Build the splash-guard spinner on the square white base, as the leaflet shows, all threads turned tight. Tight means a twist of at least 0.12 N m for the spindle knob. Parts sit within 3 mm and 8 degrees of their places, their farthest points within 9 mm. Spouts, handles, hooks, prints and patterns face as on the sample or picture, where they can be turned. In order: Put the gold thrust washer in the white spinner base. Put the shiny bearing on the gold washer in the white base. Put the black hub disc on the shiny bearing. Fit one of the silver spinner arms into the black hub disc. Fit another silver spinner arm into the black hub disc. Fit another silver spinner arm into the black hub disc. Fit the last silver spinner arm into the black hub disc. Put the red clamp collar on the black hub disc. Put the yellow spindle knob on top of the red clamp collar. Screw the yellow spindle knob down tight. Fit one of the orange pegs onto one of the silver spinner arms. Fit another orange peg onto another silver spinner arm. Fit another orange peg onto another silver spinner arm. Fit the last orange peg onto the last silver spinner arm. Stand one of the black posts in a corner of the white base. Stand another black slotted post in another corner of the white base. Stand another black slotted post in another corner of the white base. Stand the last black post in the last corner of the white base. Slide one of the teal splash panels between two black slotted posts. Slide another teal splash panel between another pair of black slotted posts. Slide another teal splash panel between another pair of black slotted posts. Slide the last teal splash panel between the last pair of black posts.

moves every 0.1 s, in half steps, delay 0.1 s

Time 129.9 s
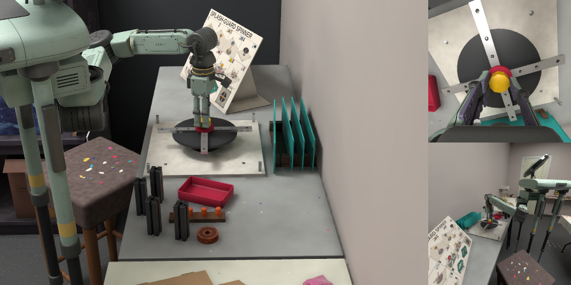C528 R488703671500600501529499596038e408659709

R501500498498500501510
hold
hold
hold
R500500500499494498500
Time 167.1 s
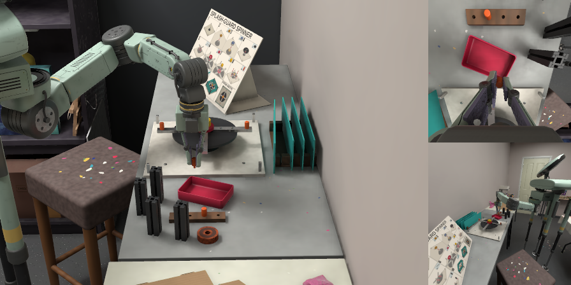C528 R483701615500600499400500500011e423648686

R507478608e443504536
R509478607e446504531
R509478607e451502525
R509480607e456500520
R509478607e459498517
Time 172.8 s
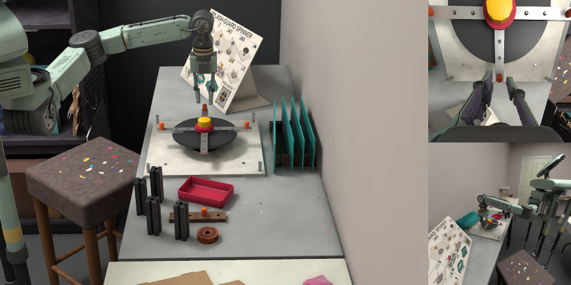C528 R488697702500600500400500500027e400656699

R500476405e505482495
R500502388e509494496
R498510389e513498495
R499512386e521500493
R500512388e527500491
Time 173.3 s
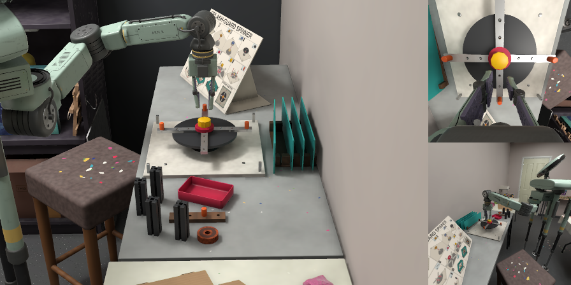C528 R488693677500600501400500500027e402651697

R499512386e534498487
R498512389e537496484
R499512386e542496481
R500510388e548496477
R500510388e551496474
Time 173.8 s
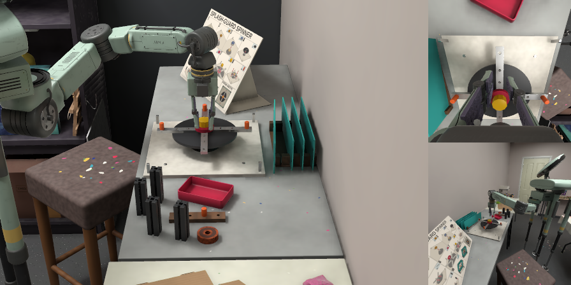C528 R488696645500600501400500500027e413649692

R500512388e554494469
R500512388e557494464
R498510389e558494460
R498510389e560492453
R500510390e559492449
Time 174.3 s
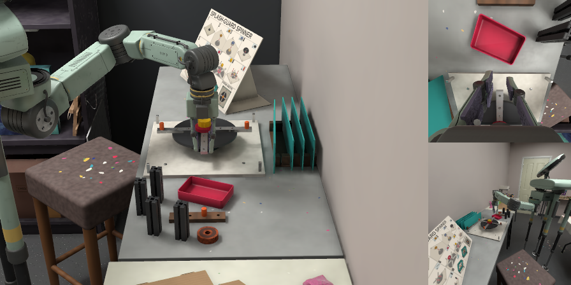C528 R488699619500600501400500500027e426648685

R500512388e563496442
R500510390e560496439
R498510389e559500435
R499514393e557502431
R499526403e549506435
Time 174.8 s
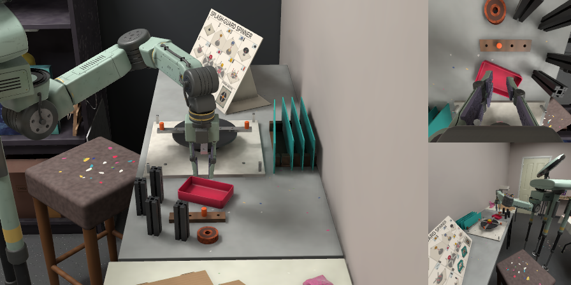C528 R489702590500600501400500500027e442646669

R500540421e540512446
R500544454e523518471
R499540482e512522491
R499524496e502512501
hold
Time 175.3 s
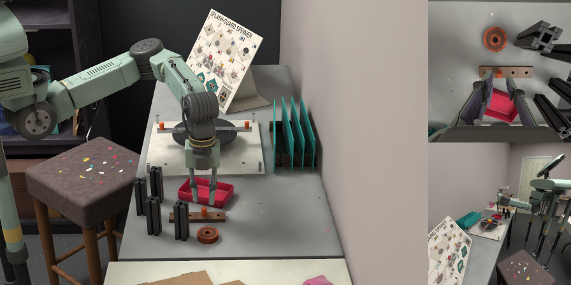C528 R489712576500600501400500500027e451650658

R500500500
hold
hold
hold
R500510500
R501520502
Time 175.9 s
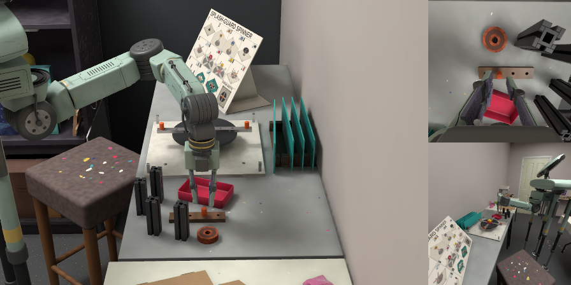C528 R489712576500600500400500500027e451650658

R501532502
R500538500
R500534500
R500524500500500500473
R500512500
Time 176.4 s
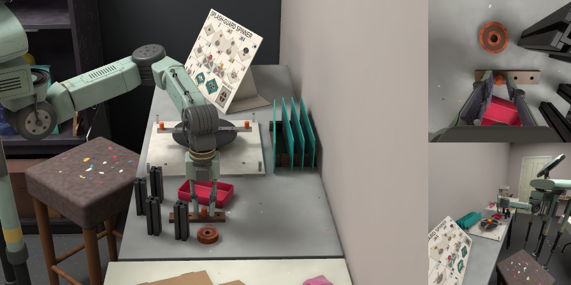C528 R489719576500600500400500500027e452654658

R500506500
hold
hold
hold
hold
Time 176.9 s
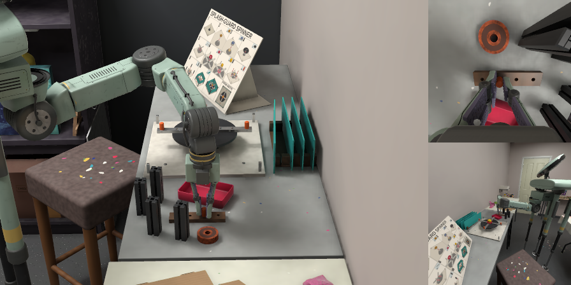C528 R489721576500600500400500500012e452655658

hold
R500484500e496484501
R499466502
R499446519
R501436543
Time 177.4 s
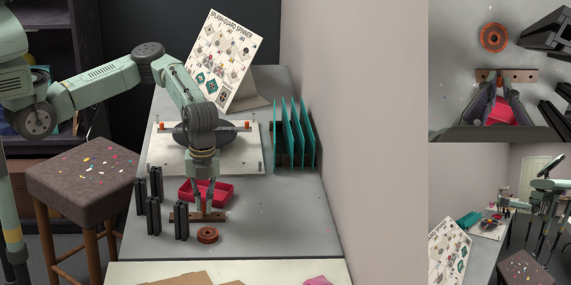C528 R489716576500600500400500500011e452652658

R502440572e458476554
R501454593e448478563
R500466601e443488567
R501470605e441494565
R500472603e441496559
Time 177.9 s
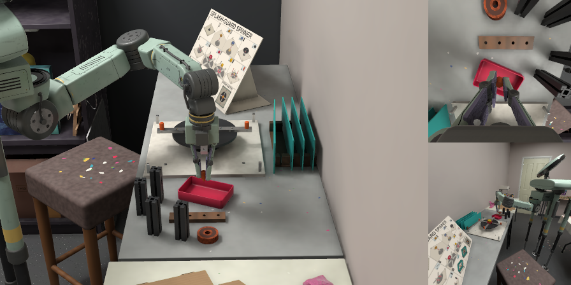C528 R489703597500600500400500500011e441647671

R501470605e440496555
R500472603e440498549
R501472605e439496545
R500476603e444502539
R502482601e449504534
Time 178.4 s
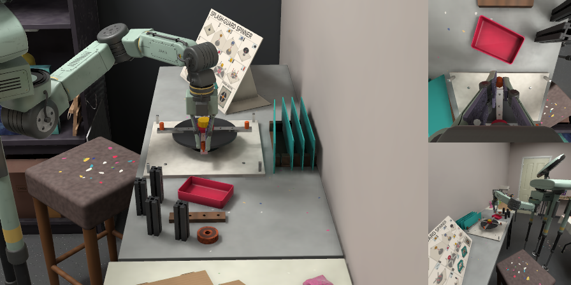C528 R488696625500600500400500500011e425647685

R501512574e463514526
R500540541e480520518
R500544516e490520511
R500532506e497514505
R500516500
